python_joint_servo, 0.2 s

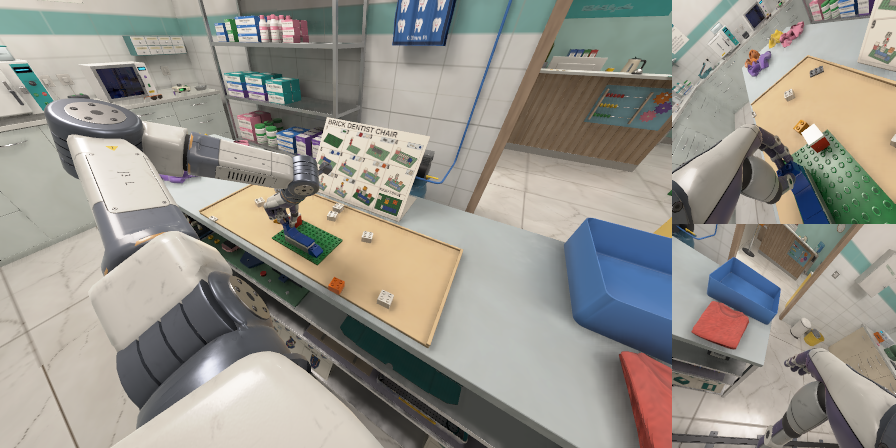R joints -50 79 98 115 94 -100 15, 351 -486 307, 0 0 -100, 100 0 0, 96, tips 15 -12 123, 21 106 124, 4 106 125, -13 107 122, -28 104 102. L joints 23 110 -40 121 67 -89 129, 327 581 85, 3 1 -100, 24 -97 0, 10, tips 15 -35 124, 23 -60 125, 6 -60 125, -10 -42 56, -22 -41 51. Torso joints 655. Base. Head 52 39. Camera 103 67 518, 48 61 -63, 78 -62 0
right.servo_j([-0.875, 1.384, 1.715, 2.012, 1.647, -1.749, 0.260])
right.gripper.move(0.096)
right.move_thumb(0.015, -0.012, 0.123)
right.move_index(0.021, 0.106, 0.124)
right.move_middle(0.004, 0.106, 0.125)
right.move_ring(-0.013, 0.107, 0.122)
right.move_little(-0.028, 0.104, 0.102)
left.servo_j([0.403, 1.916, -0.694, 2.103, 1.172, -1.553, 2.256])
left.gripper.move(0.010)
left.move_thumb(0.015, -0.035, 0.124)
left.move_index(0.023, -0.060, 0.125)
left.move_middle(0.006, -0.060, 0.125)
left.move_ring(-0.010, -0.042, 0.056)
left.move_little(-0.022, -0.041, 0.051)
torso.move(0.655)
base.move(0.000, 0.000, 0.000)
head.move(0.901, 0.682)

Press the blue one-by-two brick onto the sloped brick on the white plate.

right.servo_j([-0.875, 1.384, 1.716, 2.011, 1.647, -1.749, 0.259])
left.servo_j([0.399, 1.903, -0.681, 2.103, 1.174, -1.577, 2.274])
left.gripper.move(0.000)
left.move_thumb(0.017, -0.055, 0.116)
left.move_index(0.022, -0.050, 0.121)
left.move_middle(0.005, -0.050, 0.120)
left.move_little(-0.021, -0.041, 0.052)
